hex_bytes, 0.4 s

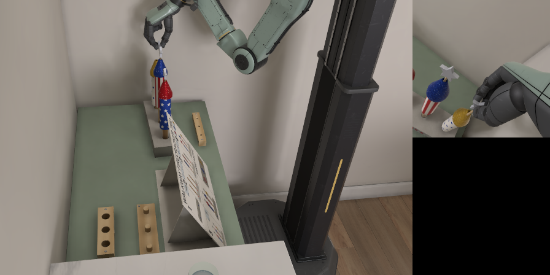R -131 849 1610, 0 100 -1, -97 0 -23, 4, tips 19 46 148, 31 69 150, 8 68 150, -13 52 68. Base. Camera 1195, 3 63 78, 100 -5 0

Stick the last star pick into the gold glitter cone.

7A98A98048117F47E0FFF8008008008008008007F87ED7F4800800800800800800
